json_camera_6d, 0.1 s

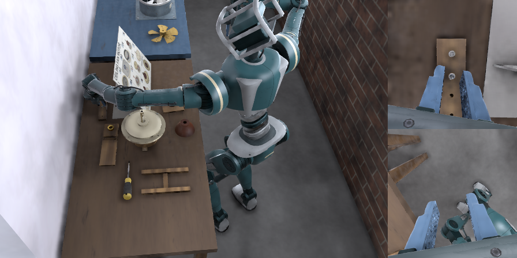R 204 -513 1932, -4 65 76, 100 7 0, 36. L -471 -130 1828, 1 39 92, 100 7 -4, 21. Base. Camera 1371, 3 -64 -76
{"right": {"position": [0.204, -0.513, 1.932], "rotation": [0.053, -0.761, 0.647, 0.998, 0.067, -0.003], "gripper": 0.036}, "left": {"position": [-0.471, -0.130, 1.828], "rotation": [0.084, -0.918, 0.387, 0.996, 0.075, -0.038], "gripper": 0.021}, "base": [0.000, 0.000, 0.000]}

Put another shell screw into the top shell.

{"right": {"position": [0.204, -0.513, 1.932], "rotation": [0.053, -0.761, 0.647, 0.998, 0.067, -0.003], "gripper": 0.036}, "left": {"position": [-0.471, -0.123, 1.836], "rotation": [0.083, -0.919, 0.386, 0.997, 0.074, -0.038], "gripper": 0.021}, "base": [0.000, 0.000, -0.001]}
